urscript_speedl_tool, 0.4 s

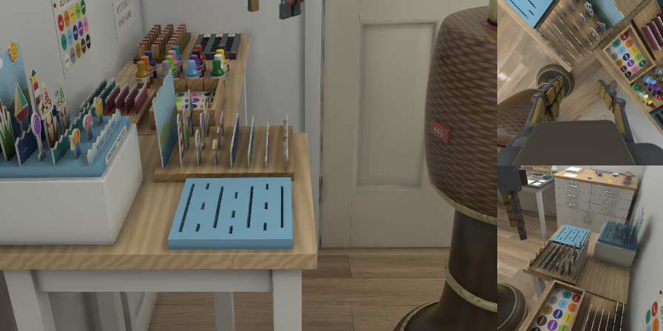R 31 220 1112, 0 100 1, -72 0 69, 74. Camera 1261, -2 43 90, 100 4 0

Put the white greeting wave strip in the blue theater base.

speedl(in_tool([0.144, -0.101, 0.116, -0.01, 0.00, -0.68]), a=5)
rq_move(225)
